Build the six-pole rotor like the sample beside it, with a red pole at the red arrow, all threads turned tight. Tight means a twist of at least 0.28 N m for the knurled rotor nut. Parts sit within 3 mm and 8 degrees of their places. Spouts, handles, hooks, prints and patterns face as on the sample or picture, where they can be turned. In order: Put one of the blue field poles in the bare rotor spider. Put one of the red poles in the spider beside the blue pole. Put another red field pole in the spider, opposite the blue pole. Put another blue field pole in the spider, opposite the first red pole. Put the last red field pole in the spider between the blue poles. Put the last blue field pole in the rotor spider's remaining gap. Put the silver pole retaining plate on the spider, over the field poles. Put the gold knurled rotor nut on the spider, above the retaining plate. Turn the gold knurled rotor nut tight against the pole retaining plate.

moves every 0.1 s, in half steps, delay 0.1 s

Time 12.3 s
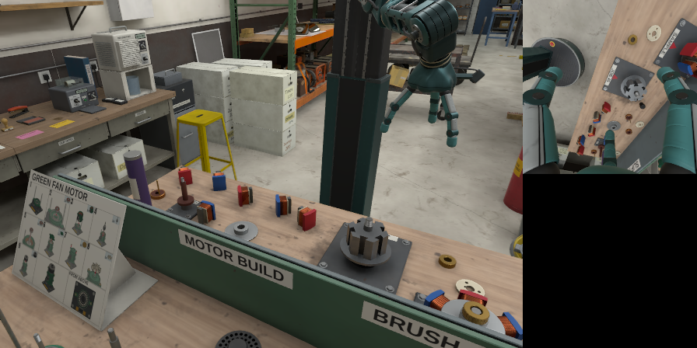C528 R592575443500600500438500422148t500416653i573542653m427542653e575506494

hold
R500502500t500506500i495497500m505497500
R500506500t500512500i490494500m510494500e500482498
R500506502t500511500i490494500m510494500e501478496
Rt500509500i491495500m509495500
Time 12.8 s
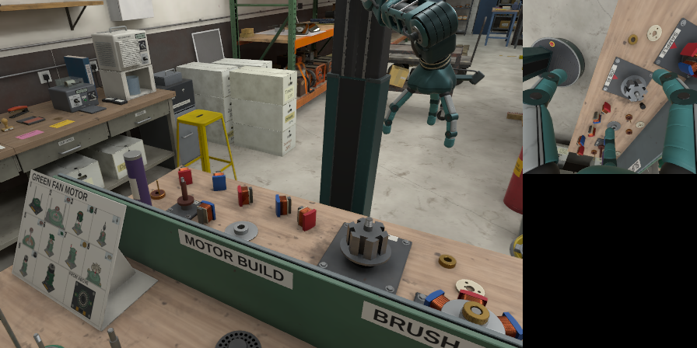C528 R592576443500600500438500422134t500425653i565538653m435538653e575504493

Rt500506500i491495500m509495500
Rt500505500i491495500m509495500
Rt500505500i491495500m509495500
Rt500507500i491495500m509495500
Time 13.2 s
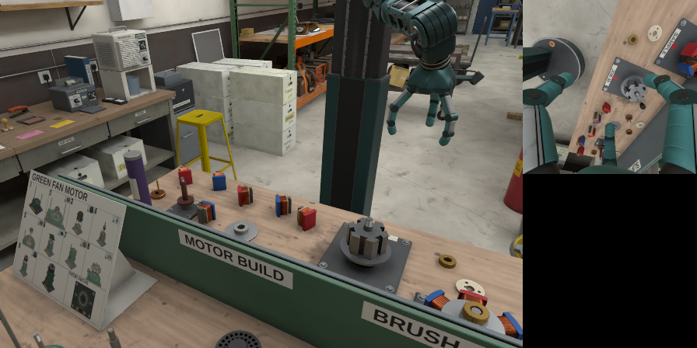C528 R592576443500600500438500422112t500433653i554531653m446531653e575503493

Rt500508500i490494500m510494500
Rt500508500i490494500m510494500 B504500504
Rt500508500i490494500m510494500 B513500515
Rt500508500i490494500m510494500 B526501529
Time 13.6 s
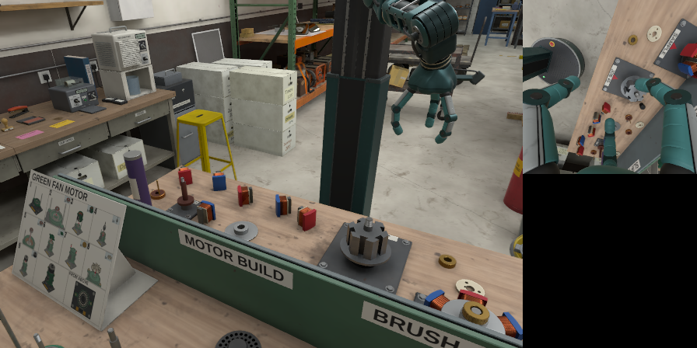C528 R593576443500600500438500421088t500443653i543525653m457525653e575503492

Rt500508500i489494500m511494500 B538501543
R497506490t500509500i495497500m505497500 B548502553
Rt500512500i495497500m505497500 B555503562
Rt500512500 B560504568
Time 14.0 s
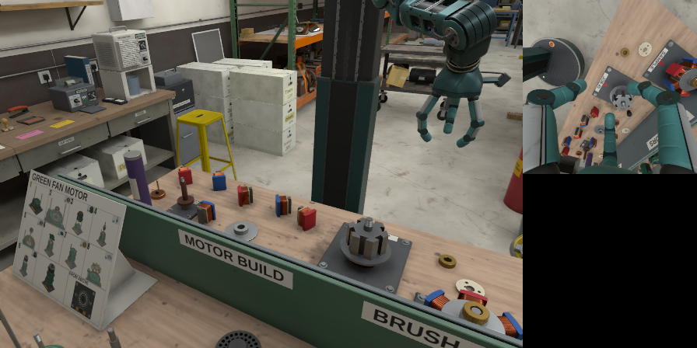C528 R603576431500600500450500413065t500454653i533519653m467519653e578503480

R504500501t500504499i493496498m507496498 B563504569
Rt500514495i480488492m520488492 B562504567
Rt500503499i497498499m503498499 B557503563
Rt500512498i491495497m509495497 B550503555
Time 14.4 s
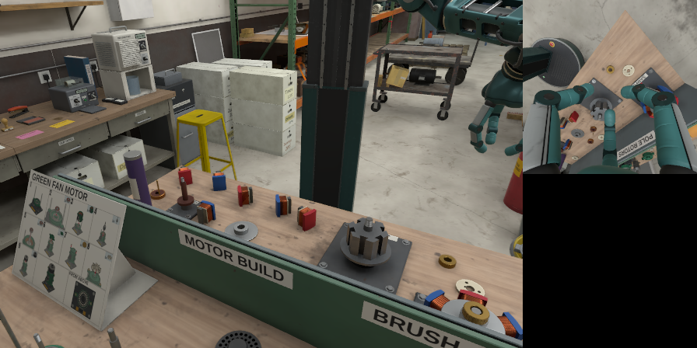C528 R622576416500600500469500405036t500467650i520512649m480512649e587503460

Rt500497503i511506504m489506504 B542502546
Rt500496502 B531501533
R499496506 B518501520
hold
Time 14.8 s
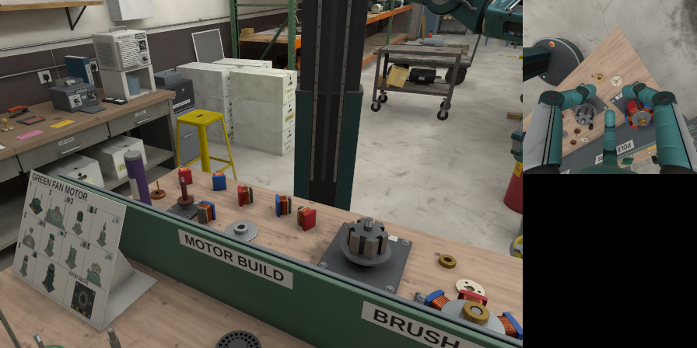C528 R634577409500600500482500402049t500466653i528516652m472516652e596503446

R497496506
hold
hold
hold
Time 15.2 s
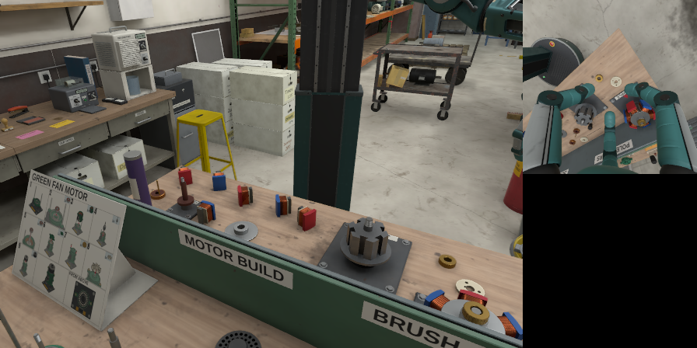C528 R635576410500600500482500402053t500465653i530517653m470517653e596503445

hold
hold
hold
hold
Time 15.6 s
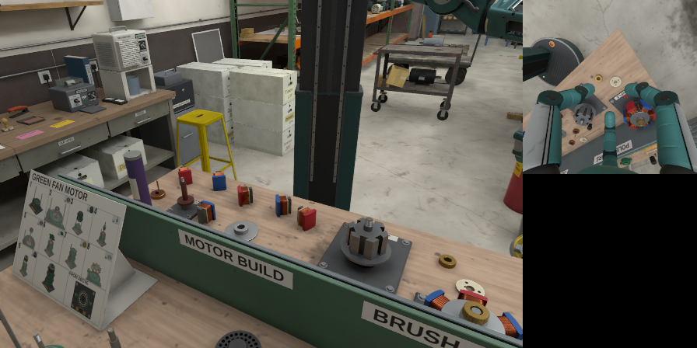C528 R635577409500600500482500402053t500465653i530517653m470517653e596503446

R500498502
hold
R500506500
R497512506502502502500
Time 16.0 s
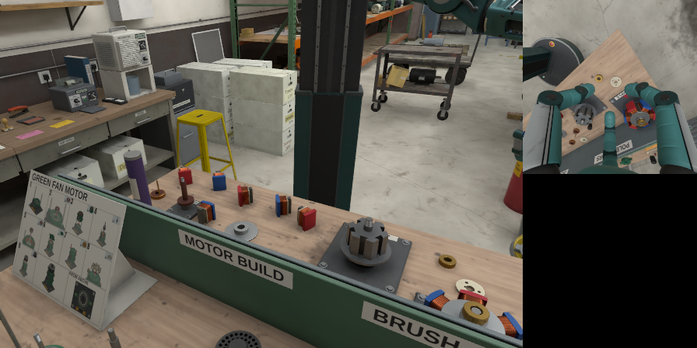C528 R635576409500600500482500402053t500465653i530517653m470517653e596503445

R496520514504504503500
R495530521505504505500e497526510
R492542527505506507500e501536510
R489552533507508507500e498542512
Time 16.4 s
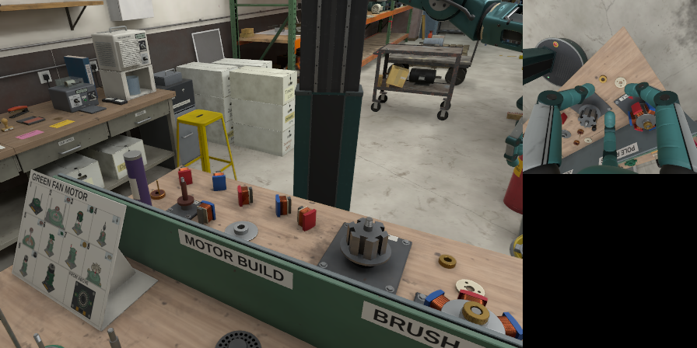C528 R634582413497600503479502402053t500465653i530517653m470517653e596506446

R484558538509510509500e496546514
R479566546510510512500e493552517
R471572548512514512500e487558518
R461576547512518512500e479562519
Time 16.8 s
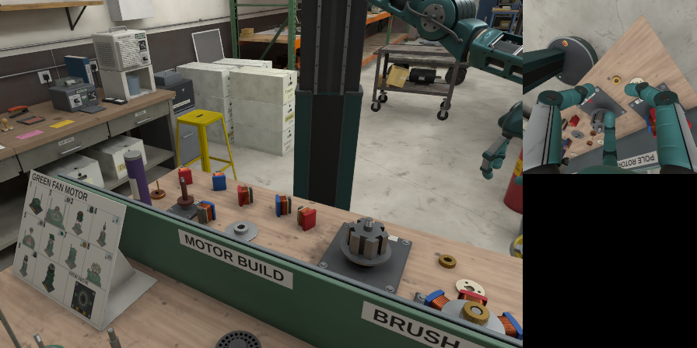C528 R630596422490599511472508404053t500465653i530517653m470517653e595516450

R448578541510522514500e469566520
R429576528510528514500e452568521
R404572506508538511500e429572514
R386558480503546507500e412566508
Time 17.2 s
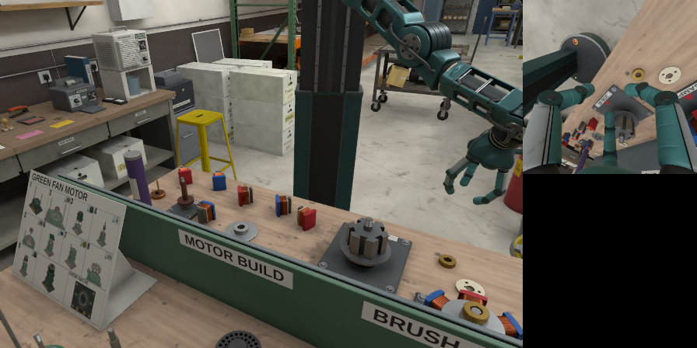C528 R616612430483596522453511413053t500465653i530517653m470517653e588531454

R376540460497548504500e406554505
R371528453496548501500e406546507
R369522457494546501500
R364518464492546501500
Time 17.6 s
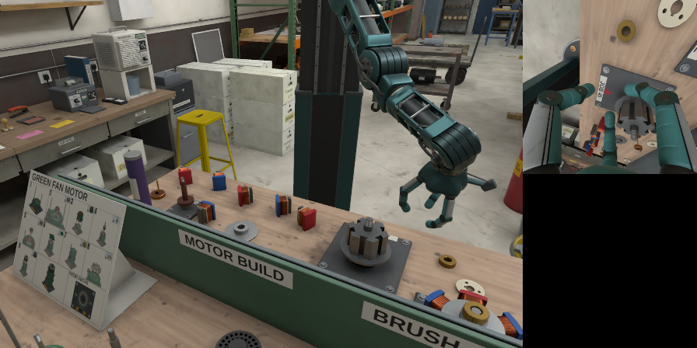C528 R589621422490596526424510436053t500465653i530517653m470517653e568543455

R358514476492548501500
R354512487493552503500
R352512501493552503500
R352510515493552503500
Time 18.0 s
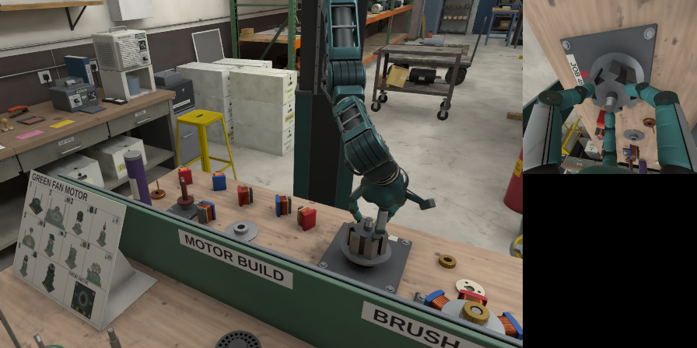C528 R558624417499597523405506468053t500465653i530517653m470517653e548551461

R354508530493552505500t500503499
R344512546495552509500t500526498
R341506550493554507500t500529497
R361504565495552505500t500506499
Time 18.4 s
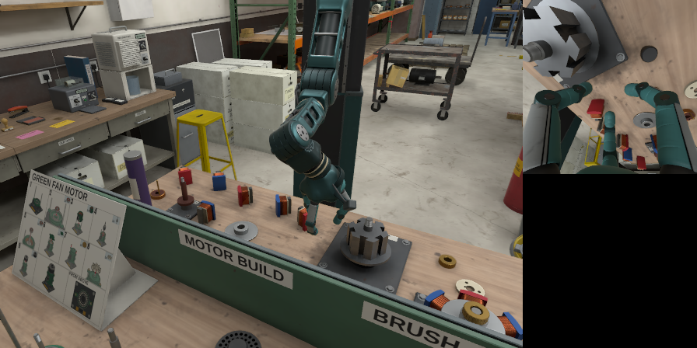C528 R528625425505598517400504508053t500464653i530517653m470517653e534558474

R386500575495550505500t500499500
R407496584495550507500t500496501
R421492590495550507500
R424492592497548508500
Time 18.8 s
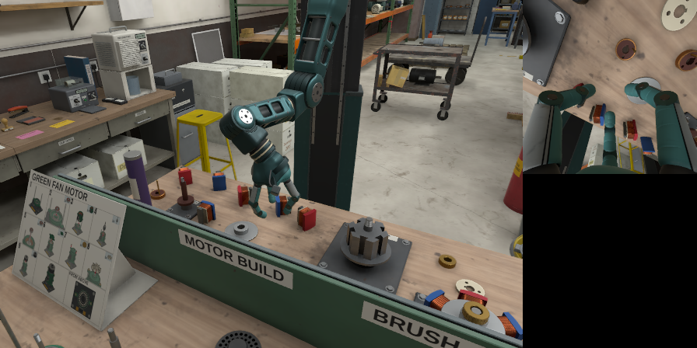C528 R503625442507599510411502545052t500466652i530517653m470517653e528564490

R430494591497546506500
R441492591497546506500
R455490591499544506500
R469488589499540506500
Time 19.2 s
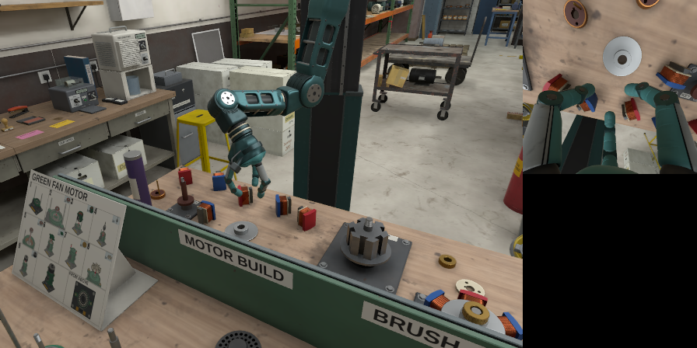C528 R489623462506600504433501574053t500465653i530517653m470517653e531567503

R478486584499538506500
R483488578499536504500
R488488571499534504500
R493488564499532504500
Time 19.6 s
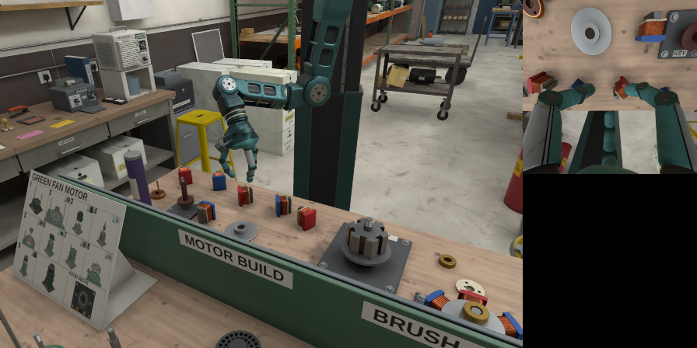C528 R484620480504600501457501590053t500465653i530517653m470517653e537569511

R498488558501528504500
R501488551502524502500
R504490545500522502500
R503492537500518502500
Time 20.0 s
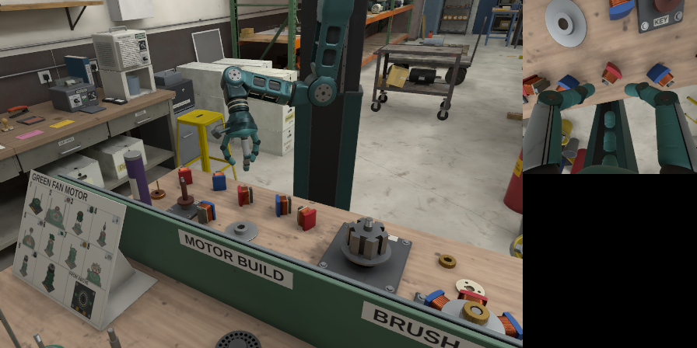C528 R484618492502600500476500597053t500465653i530517653m470517653e543570515

R502492529502516502500
R503494523502512502500
R504496517500508502500
R503498510500506500500
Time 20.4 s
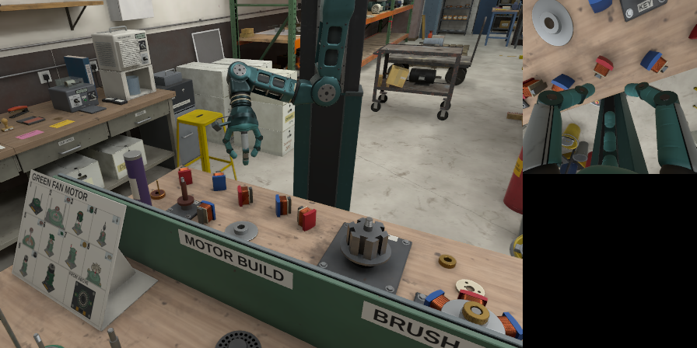C528 R484616499500600500487500599053t500465653i530517653m470517653e546570515

hold
hold
R483496508
R465494519
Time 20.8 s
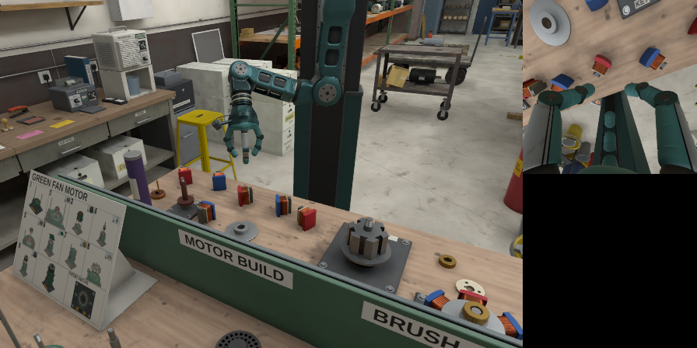C528 R484616500500600500489500599053t500465653i530517653m470517653e547570515

R449504529
R441518534
R438538536
R438554536502498502500
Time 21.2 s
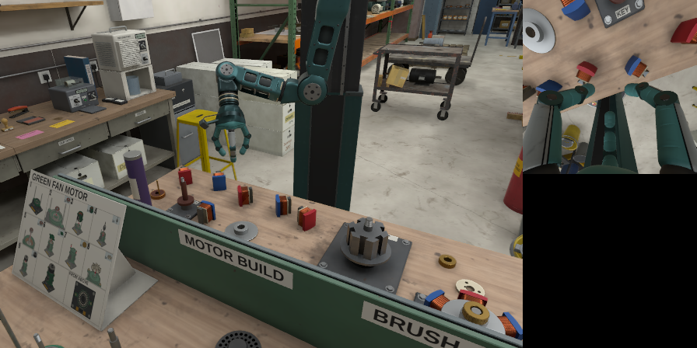C528 R473618506501600500489500599053t500465653i530517653m470517653e537569517

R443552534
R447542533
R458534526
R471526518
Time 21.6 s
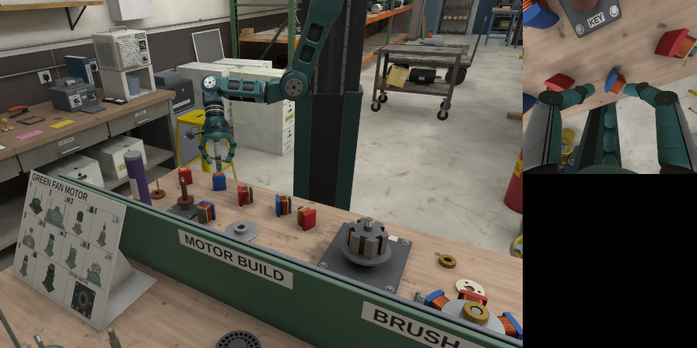C528 R460629514500600500488500599053t500465653i530517653m470517653e525566520

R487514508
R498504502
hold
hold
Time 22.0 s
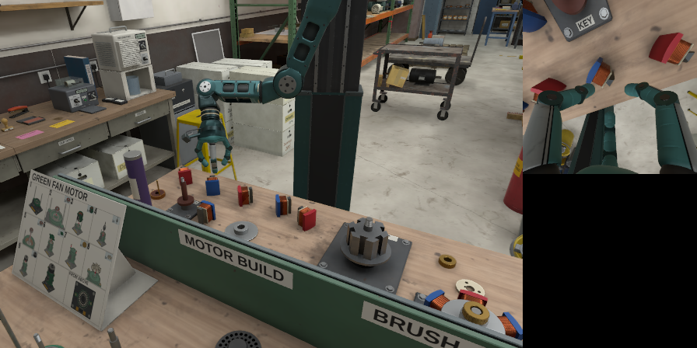C528 R458632515500600500488500599053t500465653i530517653m470517653e520565521

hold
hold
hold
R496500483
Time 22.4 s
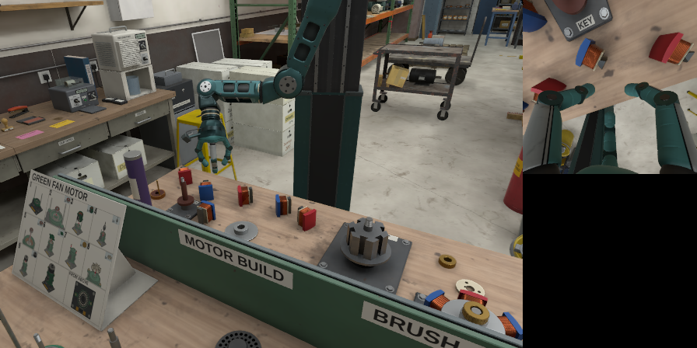C528 R458632515500600500488500599053t500465653i530517653m470517653e520565521

R493502467
R489502452
R486502445
R487500450
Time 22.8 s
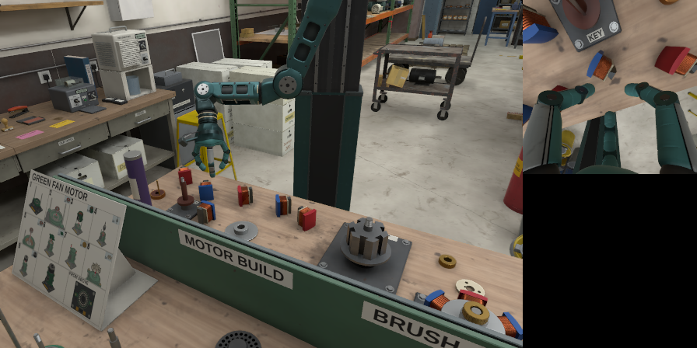C528 R456632507500600501488499599053t500465653i530517653m470517653e519565519

R491500462
R495500479498502500500
hold
hold
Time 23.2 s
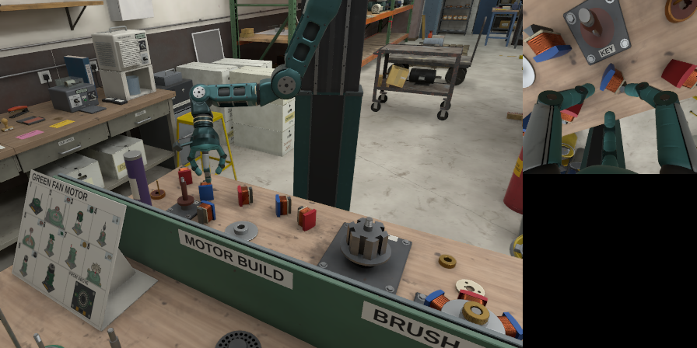C528 R454632500500600500489500599053t500465653i530517653m470517653e517564516

hold
hold
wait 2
R497508492500498500500t500503499i497498499m503498499
R492518483t500507498i491495497m509495497
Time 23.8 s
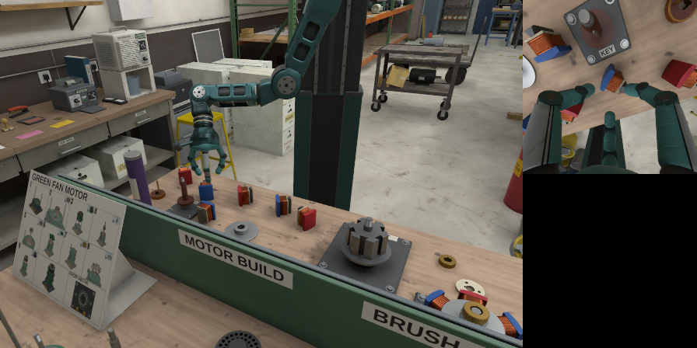C528 R454632501500600500489500599053t500465653i530517653m470517653e517564516

R490528482t500503499i496498499m504498499
R492536487t500499501i502501501m498501501
R497538493
R498534498t500501501i499500501m501500501
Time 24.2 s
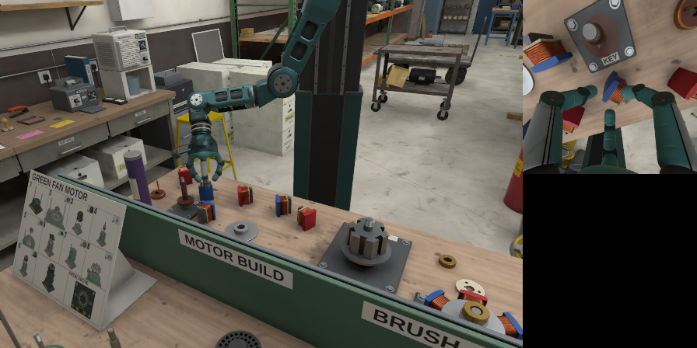C528 R452638497500600500488500599043t500469652i525515651m475515651e514562515

R506538499500498498500t500502500i503502503m502499500
R510540497t500508497i498499502m510494496
R515540496t500513495i491495500m518490492
R515536494t500519492i484491496m527485486
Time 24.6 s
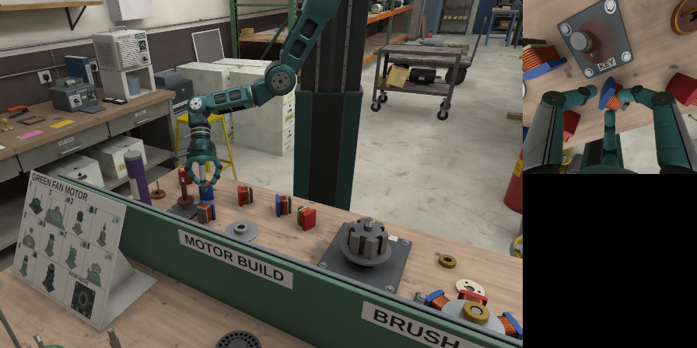C528 R450640498497600501488499599039t500471652i519511645m473515652e511561515

Ri485491498
Rt500510496m524486489
Rt500510497m523487490
Rt500510497i501500505
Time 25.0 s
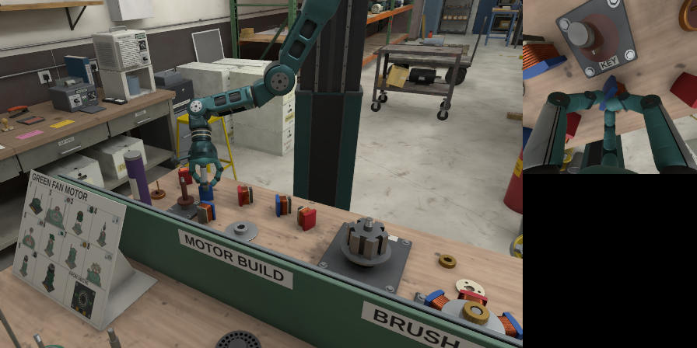C528 R452642498499600501488499599012t500483647i501501638m479512648e511561515

hold
Ri502501504
hold
hold
R505518497t500505498i501501502m512493496
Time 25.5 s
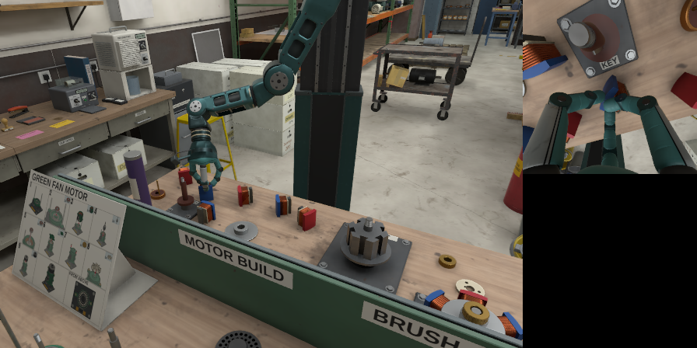C528 R452642497500600500488500599011t500483648i499499638m480512649e511561515

R505512497498500498500t500499500i499500500m501500500
R505504497i501500500m499500500
R504494499t500498500i502501501m499501500
R502480500t500497500i503502501m498501500
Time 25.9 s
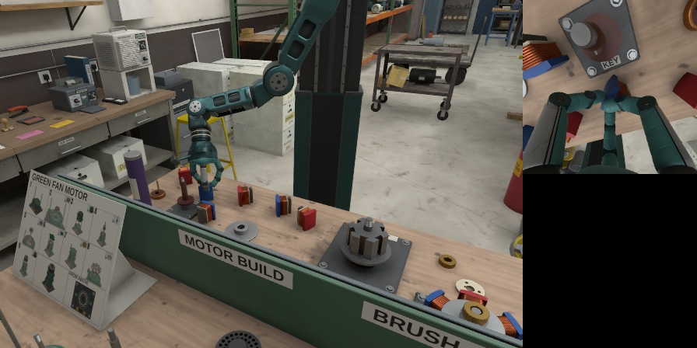C528 R452642497501600500488501599013t500482648i499499638m479512649e511561515

R500470500t500496501i505503502m497502500
R502470500t500489503i518510509m491505502
R502476500t500486503i523514511m490506502
R500484500t500488503i522513510
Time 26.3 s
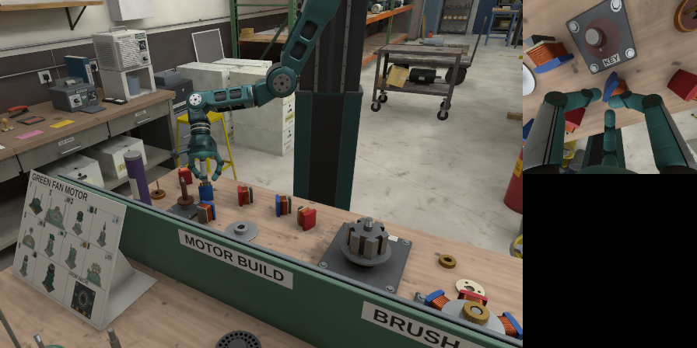C528 R452636497500600499488501599029t500474650i510506644m473515651e513562515

R498490500t500493502i515509506m497502501
Ri509505503m500500501
Ri505503502
Rt500499500i503502501
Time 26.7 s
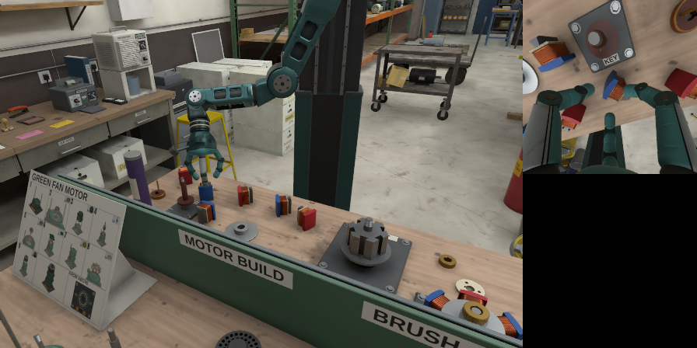C528 R452634497501600499488501599054t500465652i529517652m468518652e514563515

hold
hold
R500514498500498500500t500502500i497498500m502499500
R503528496502496500500t500508498i489494497m510494497
R502536498502496500500t500503499i496498499m503498499
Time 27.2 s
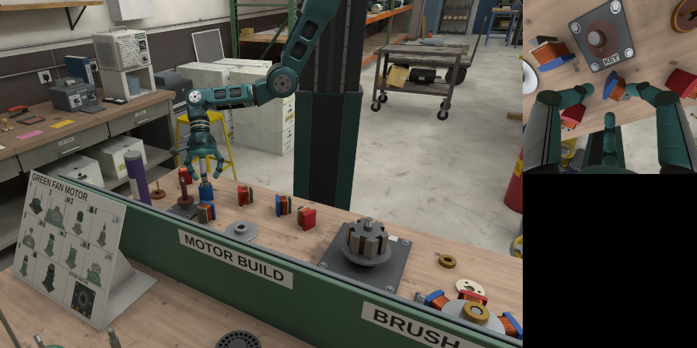C528 R452635497501600499487501599054t500464652i530517653m469518652e514562515

R500536500t500508498i490494497m510494497
R504536499t500501502i501501503m500500502
R508540497t500501502m501499502
R513540496t500502501m497502502
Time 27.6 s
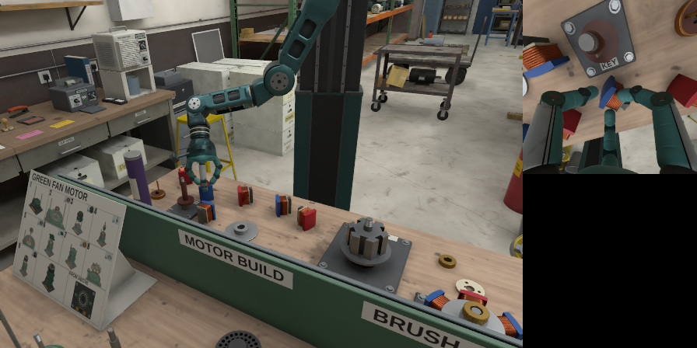C528 R451640497498600500486499599035t500472651i518511646m476514651e511561515

Rt500505500
Rt500505500
Rt500505500
Rt500505500i510506507m498501502
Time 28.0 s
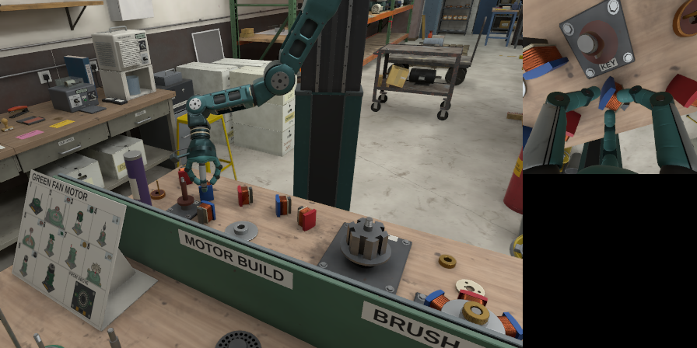C528 R450640497497600501486498599034t500475652i518510646m474515651e511561515

Rt500505500m497501502
Rt500505500
Rt500505500i510506508
Rt500501500m501499500
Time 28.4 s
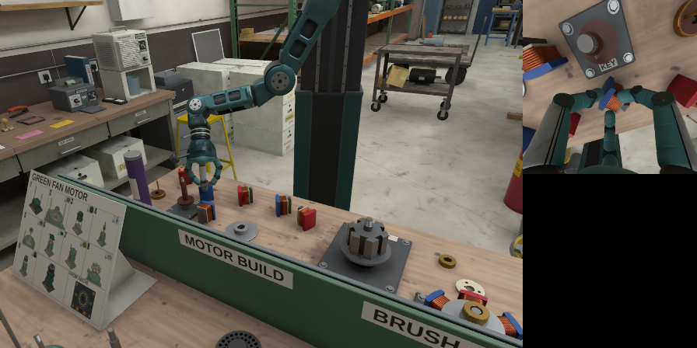C528 R450641497497600501486498599032t500481653i518510644m472516652e511561515

Rt500509496i501501506m512493496
Rt500517491i492496502m522487490
Rt500521488i487492499m527484486
hold
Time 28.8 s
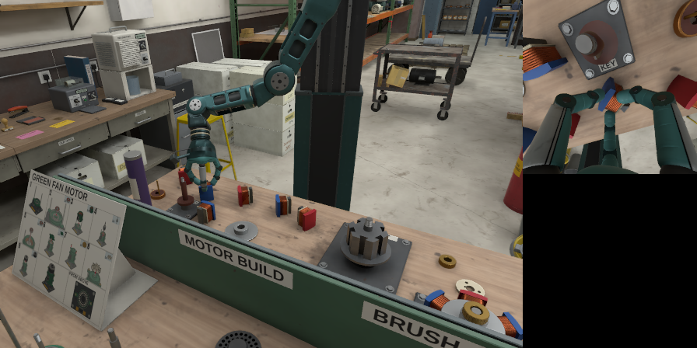C528 R450641497497600501486499599027t500484652i516509642m473515652e511561515

Rt500519490m526485487
hold
Ri502501505
Rt500512494i502501504m519489492
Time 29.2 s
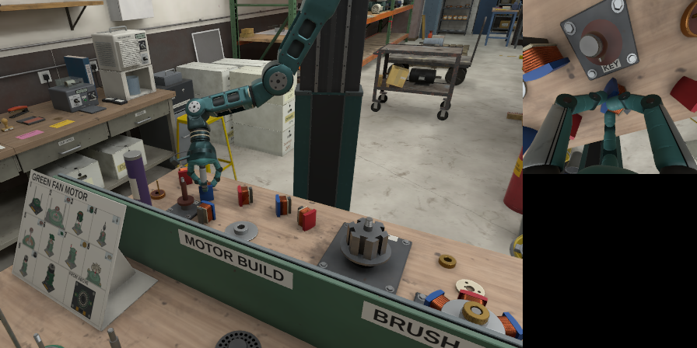C528 R451642496499600500486500599013t500487650i503502638m475514650e510561515

Rt500504498i501501501m507496498
R510518501t500499500i501500500m500500501
R510512501t500498500i502501501m499500500
R510502503t500498500i503502502m499501500
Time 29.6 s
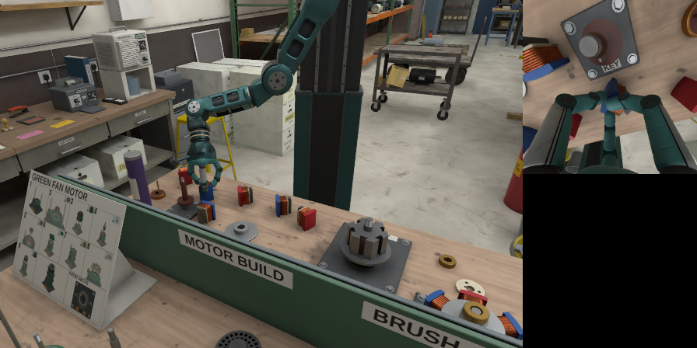C528 R451642496500600500486500599014t500487650i502501637m475515651e510560515

R508486503t500498500i504502503m498501500
R504472503t500490501i512507507m494503500
R500464500t500482502i520512511m490506501
R500464500t500483502i520512511
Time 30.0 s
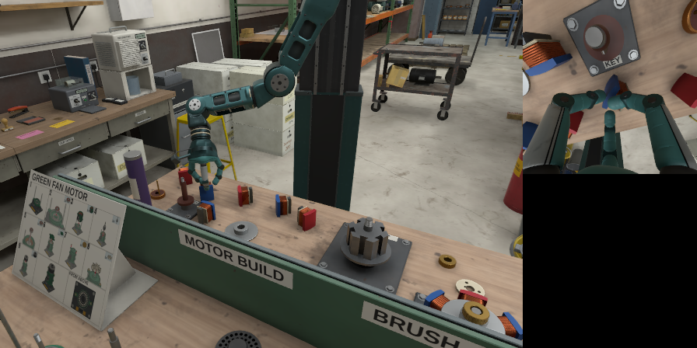C528 R452639497501600500486500599022t500482650i507504640m472516651e512562515

R500472500498500498500i516509507m495503501
R500480500t500495501i509505504m500500501
R500488500i506503502m502499501
Rm503498500
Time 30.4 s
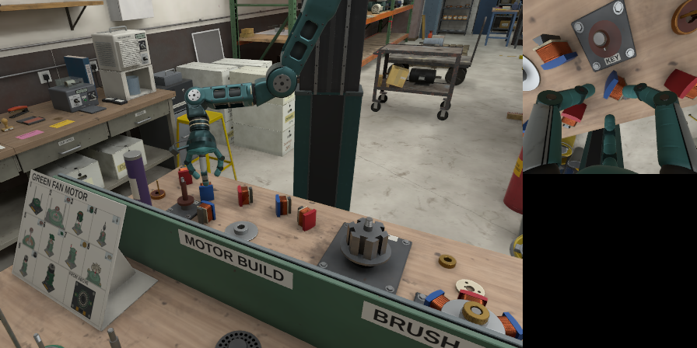C528 R452633497501600500486501599055t500465652i528516651m465520652e514562515

Rm504498500
hold
hold
hold
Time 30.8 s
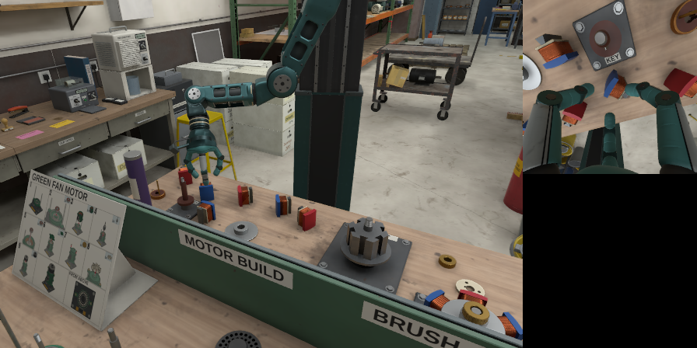C528 R452632497501600500486501599055t500464653i530518652m468518652e514562515

hold
R498516500502496500500
R498532498502492502500
R498542498500494502500
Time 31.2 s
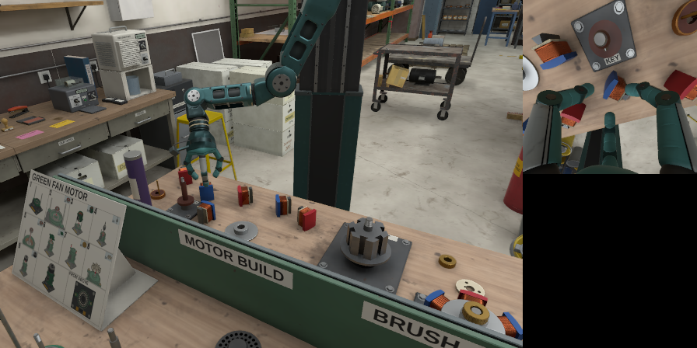C528 R452635497501600500483500599055t500464653i530518652m469518652e513562515

R498544500t500503500i498499500m502499500
R498536500t500503499i497498499m503498499
R500528500500500502500t500510497i488493496m512493496
R500516500t500501500i500500501m501500500
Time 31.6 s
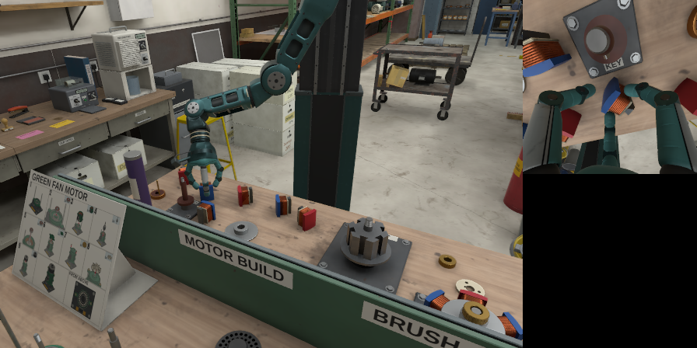C528 R452643496501600500482500598049t500467652i528516652m471517652e509560515

Rt500507499i492495498m508495498
Rt500497502i503502502m497502502
Rt500500501
Rt500503501
hold
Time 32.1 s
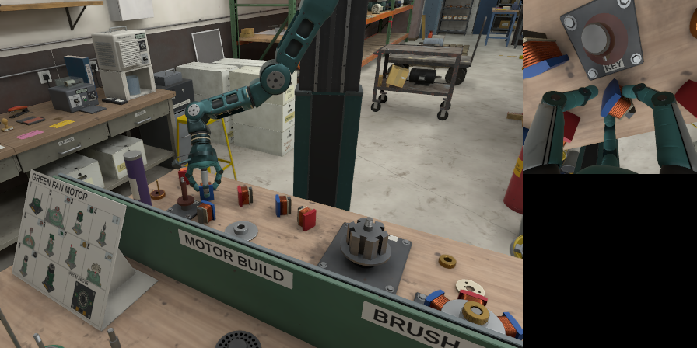C528 R452644496500600500482500598044t500470652i526515652m474515652e509560515

Rt500505500
Rt500505500
Rt500505500
Rt500505500
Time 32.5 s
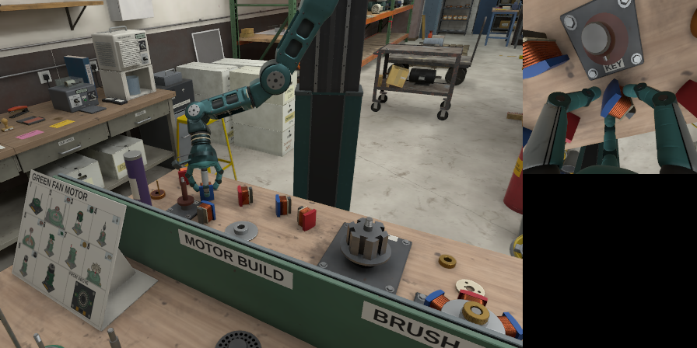C528 R452644496500600500482500598042t500476652i528516652m472516653e509560515

Rt500505500
Rt500505500
Rt500505500
Rt500505500
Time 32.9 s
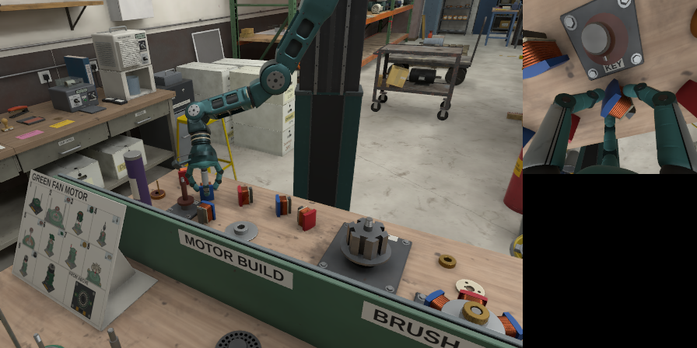C528 R452644496500600500482500598038t500483652i528516652m472516653e509560515

Rt500505500
Rt500501500i499499500m502499500
Rt500506496i492495497m508495497
Rt500512493i482490493m518490493
